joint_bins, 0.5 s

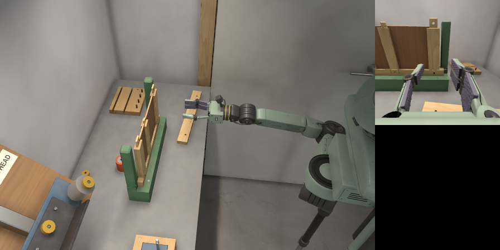R joints 109 78 -83 122 -116 14 19, 739 -283 166, 99 12 -2, 12 -99 0, 61. Torso joints 613. Base. Camera 534 672 1059, 15 -69 -71, -97 -22 1

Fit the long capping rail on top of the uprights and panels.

125 196 117 117 220 129 63 143 128 128 128 128
